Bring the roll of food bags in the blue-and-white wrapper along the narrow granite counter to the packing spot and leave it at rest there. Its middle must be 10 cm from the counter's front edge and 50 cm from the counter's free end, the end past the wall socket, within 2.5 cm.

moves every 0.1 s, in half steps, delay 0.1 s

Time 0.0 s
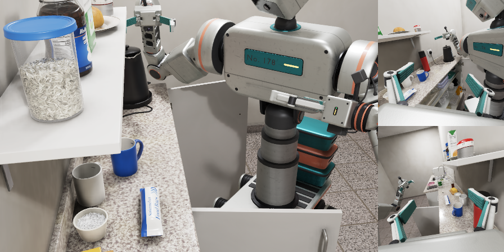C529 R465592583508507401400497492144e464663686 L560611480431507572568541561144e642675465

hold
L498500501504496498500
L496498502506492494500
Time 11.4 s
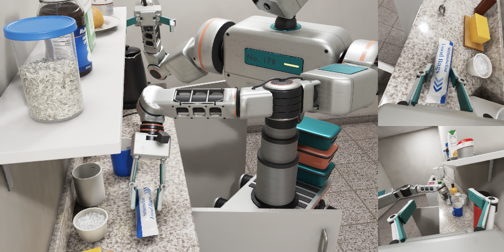C529 R465592583508507401400498492144e465662687 L468673459490581442404478485049e558616490

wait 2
L500498500
L500486500
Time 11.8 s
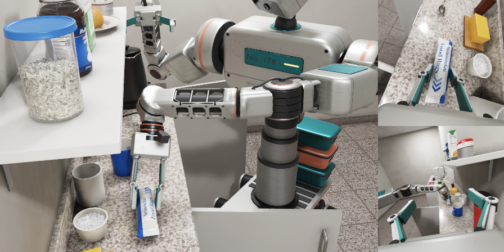C529 R465592583508507401400498492144e465662687 L468673459491581442404478485049e558616490

L500466500e502490499
L500434500e503478501
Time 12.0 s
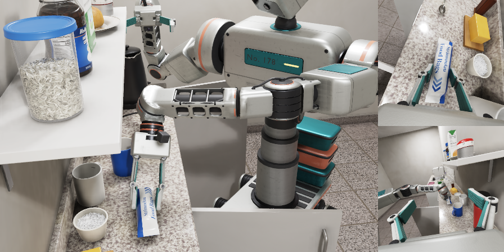C529 R465592583508507401400498492144e465662687 L468672459491581442404478485049e558616490

L500414500e500474504
L500412500e496470509
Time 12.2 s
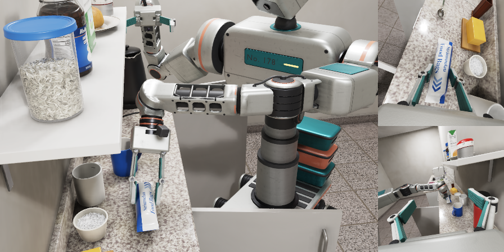C529 R465592583508507401400498492144e465662687 L468666459490581442404478485049e558615490

L498430501e495472512
L498458501e500478509
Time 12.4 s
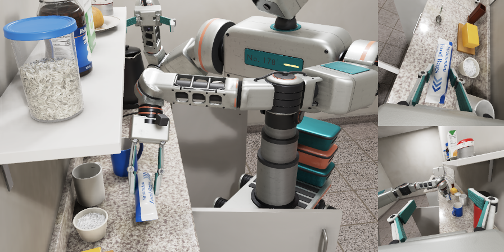C529 R465592583508507401400498492144e465662687 L468659459490581442404478485049e558612490

hold
hold
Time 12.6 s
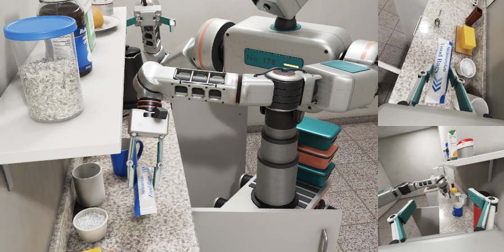C529 R465592583508507401400498492144e465662687 L467656459491581442404478485049e558610491

hold
hold
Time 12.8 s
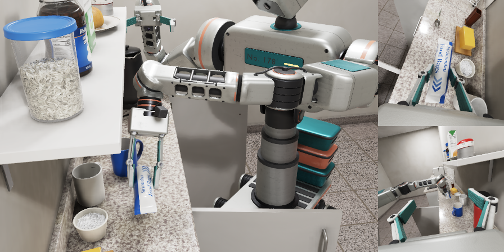C529 R465592583508507401400498492144e465662687 L468655459490581442404478485049e558609491

L501496502
L508486510
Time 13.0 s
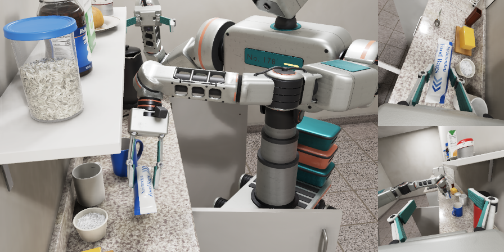C529 R465592583508507401400498492144e465662687 L467655459490581442404478485049e558610491

L514474525500502500500
L526456547500508500500e529442475
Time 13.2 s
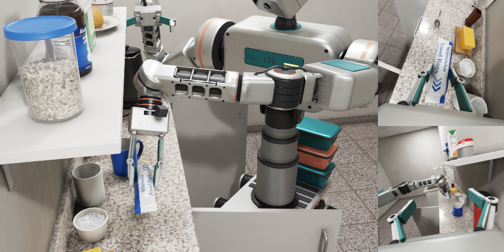C529 R465592583508507401400498492144e465662687 L468654460490581442404478485049e558609491

Re498500501 L537444571500516500500e543416467
L546440591500526500500e559396465
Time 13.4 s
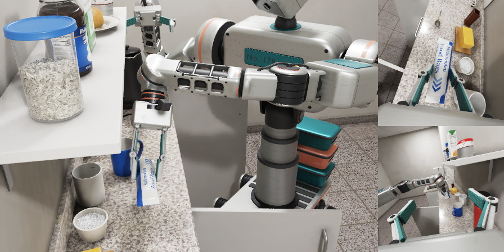C529 R465592583508507401400498492144e465662687 L470651464488581442403477487049e560606489

L550450603502536499500e562410464
L548464599501544497500e558434464
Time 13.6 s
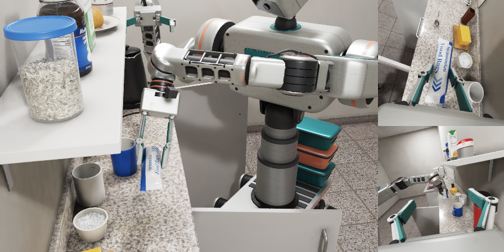C529 R465592583508507401400498492144e465662687 L474646472483580443403477495049e564598486

L542478593501548497500e554460461
L535488588501550497500
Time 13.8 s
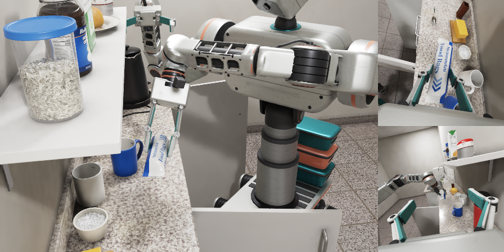C529 R465592583508507401400498492144e465662687 L478643480476580445403477508049e569591482

L528492585502550499500
L524494585502550499500
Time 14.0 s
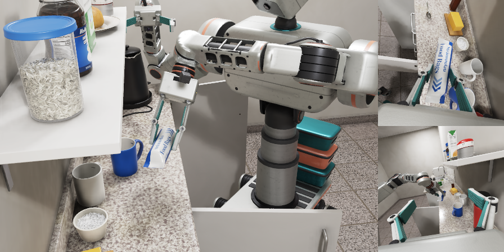C529 R465592583508507401400498492144e465662687 L481642487469580449405477522049e573589479

L521496584502550499500
L519498583500550500500
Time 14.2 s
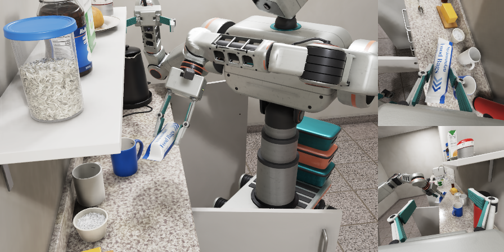C529 R465592583508507401400498492144e465662687 L483641494462581455409477536049e576589476

L514498584500548500500
L511500583500548500500
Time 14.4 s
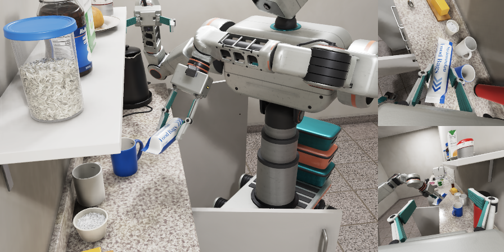C529 R465592583508507401400498492144e465662687 L484641501456581461416477549049e578589474

L509500582502548499500
L505502579502550499500
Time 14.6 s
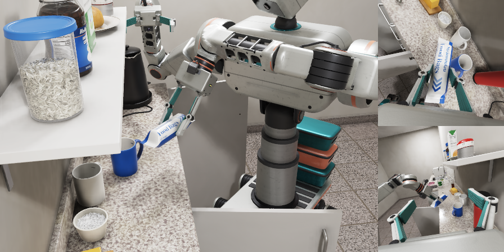C529 R465592583508507401400498492144e465662687 L485642508451581467423478560049e579590473

L501500581500550500500
L499502581500550500500
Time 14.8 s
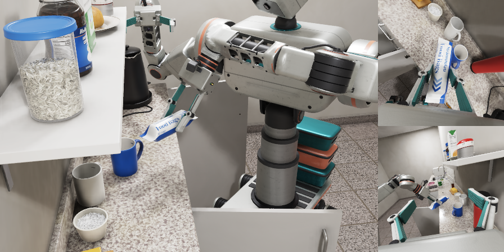C529 R465592583508507401400498492144e465662687 L486642515447581475433478570049e580591472

L494502581500550500500
L492504580500550500500
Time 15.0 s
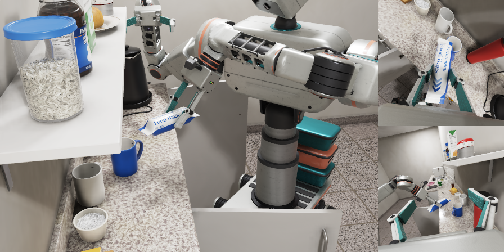C529 R465592583508507401400498492144e465662687 L486642522444581483444478580049e580593471

L489506579501550502500
L486506578501550502500
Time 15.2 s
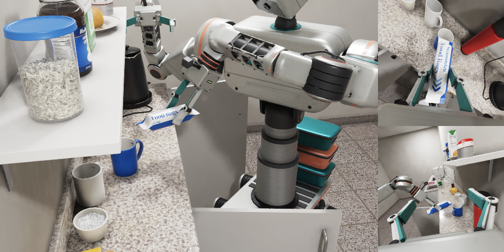C529 R465592583508507401400498492144e465662687 L485642529442581491456478587049e579595471

L483510578501550502500
L478514581500550500500
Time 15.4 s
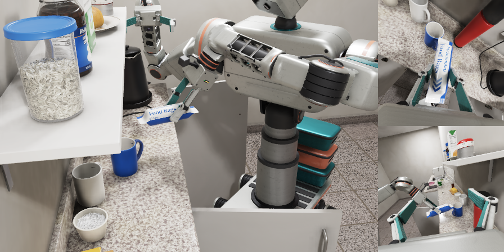C529 R465592583508507401400498492144e465662687 L484643535441581500469478592049e577598472

L472522586500548500500
L459538591500544500500
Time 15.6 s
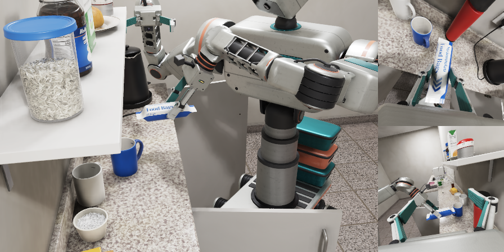C529 R465592583508507401400498492144e465662687 L482645542442581508483478596049e575600473

L448556592501540502500
L441572576501530502500
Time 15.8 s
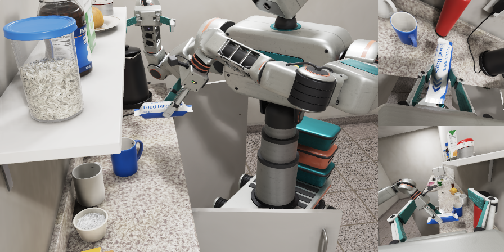C529 R465592583508507401400497492144e465662687 L479648550444581516495478597049e571603475

L441582555501518502500
L450584530501508502500
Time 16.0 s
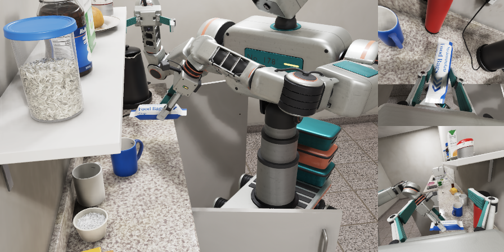C529 R465592583508507401400498492144e465662687 L474654557446581521504478597049e566608479

L460580515
L472570504
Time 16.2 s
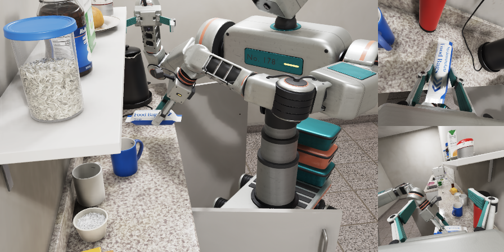C529 R465592583508507401400498492144e465662687 L469661559446581522506478597049e563613483

L482558501
L490544499
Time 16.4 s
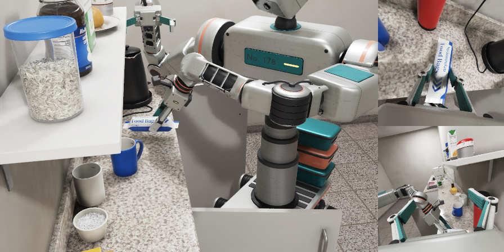C529 R465592583508507401400498492144e465662687 L467667560446581522507477597049e561617484

L496530500
L500518500
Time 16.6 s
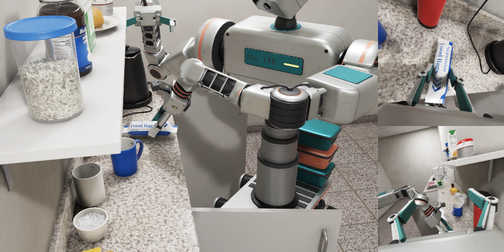C529 R465592583508507401400498492144e465662687 L466671560446581522506478597049e561620485

L500508500
hold
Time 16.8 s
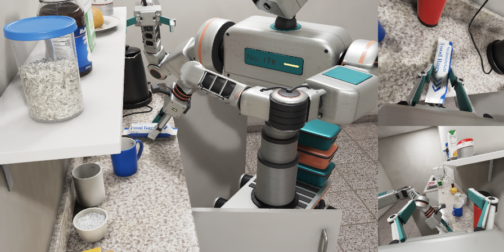C529 R465592583508507401400498492144e465662687 L466673560446581522506477597049e561621485

hold
L500500500500500500523
hold
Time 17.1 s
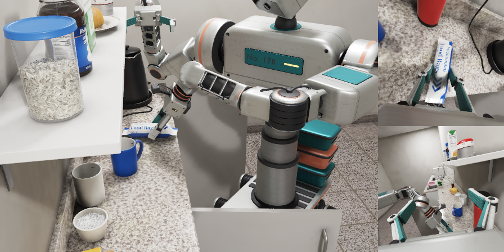C529 R465592583508507401400498492144e465662687 L466673560446581522506477597049e561621485

hold
hold
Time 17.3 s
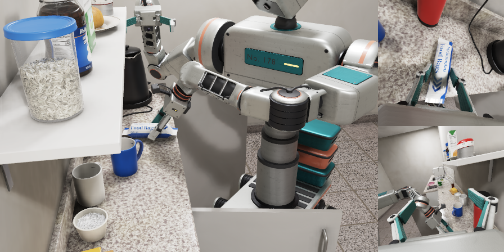C529 R465592583508507401400498492144e465662687 L466673560445581522506477597067e561621485

hold
hold
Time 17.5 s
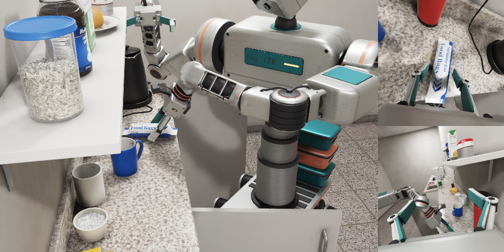C529 R465592583508507401400498492144e465662687 L466673560445581522506477597072e561621485

L502492499
L507478496
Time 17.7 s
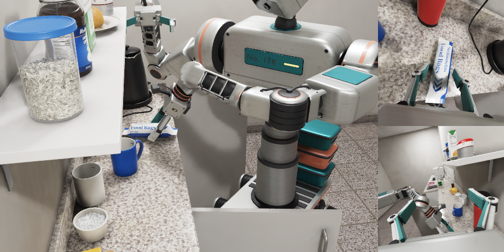C529 R465592583508507401400498492144e465662687 L466673560446581522506477597072e561621485

L518452495
L530422493
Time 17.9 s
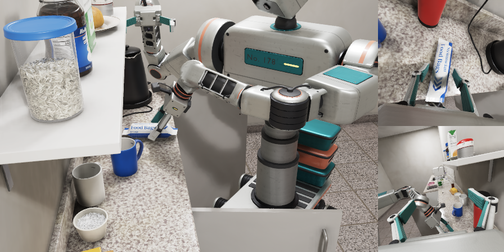C529 R465592583508507401400498492144e465662687 L467671559445581522506477597072e561621485

L545398494
L556384494498500496500
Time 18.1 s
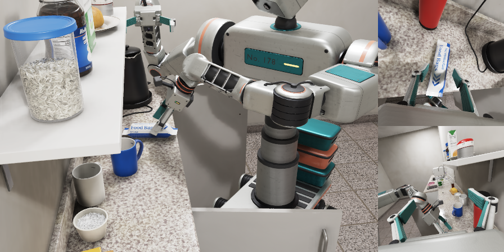C529 R465592583508507401400498492144e465662687 L469664559445581522506477597072e562617483

L568386499498500492500
L574394502497500490500
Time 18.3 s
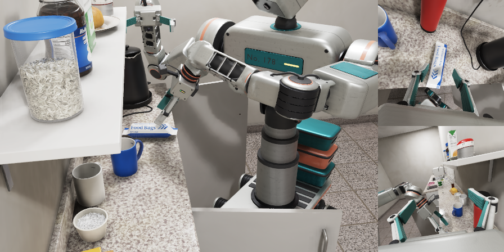C529 R465592583508507401400498492144e465662687 L474654558446581522506478597072e565611481

L569414505
L555438504499500494500
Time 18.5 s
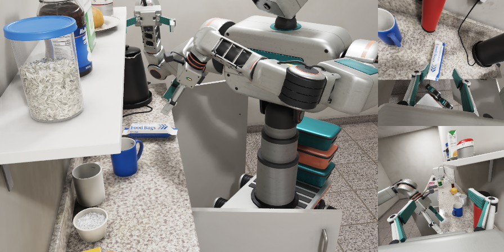C529 R465592583508507401400498492144e465662687 L480645558448583521506479598072e567604480

L536464503
L517482502
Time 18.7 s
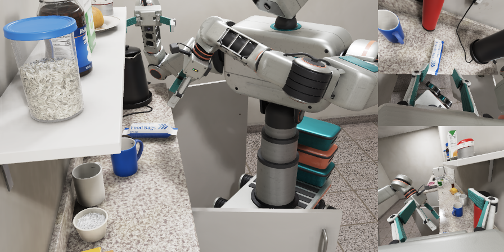C529 R465592583508507401400497492144e465662687 L485640559449583521505479598072e569599479

hold
hold
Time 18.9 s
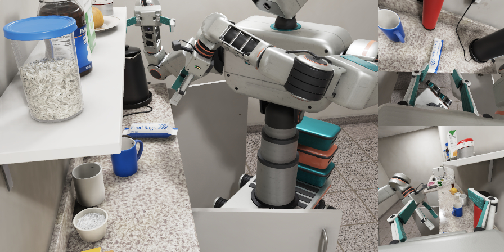C529 R465592583508507401400498492144e465662687 L486639559449584521505479598072e570597479

hold
L500500500
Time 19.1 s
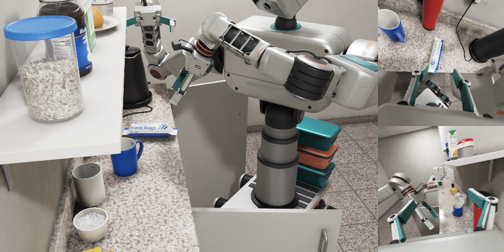C529 R465592583508507401400498492144e465662687 L486639559450584521505479598072e570597479

hold
hold
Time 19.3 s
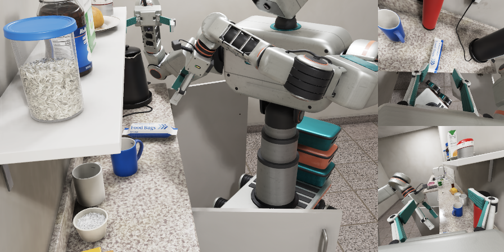C529 R465592583508507401400498492144e465662687 L486639559450584521505479598072e570597479

hold
hold
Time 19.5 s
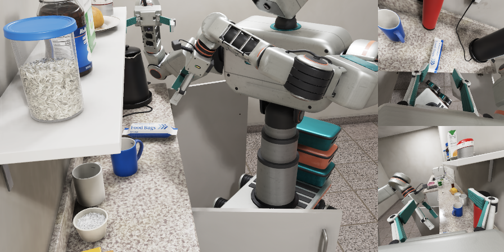C529 R465592583508507401400498492144e465662687 L486638559450584521505479598072e570597479

hold
hold
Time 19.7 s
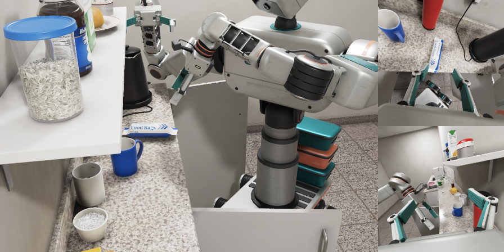C529 R465592583508507401400498492144e465662687 L486639559450584521505479598072e570597479

done
